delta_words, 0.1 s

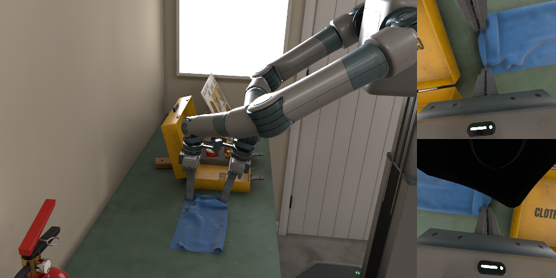R 75 712 1176, -28 96 0, 12 4 99, 3. L -46 715 1192, -4 100 -3, -12 -4 -99, 3. Base. Camera 738, 1 38 92, 100 -3 0

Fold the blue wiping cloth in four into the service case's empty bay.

R right 1 up 37 near 2 tipaway 1 close 3 L up 38 near 2 tipaway 2 close 3 B500500500
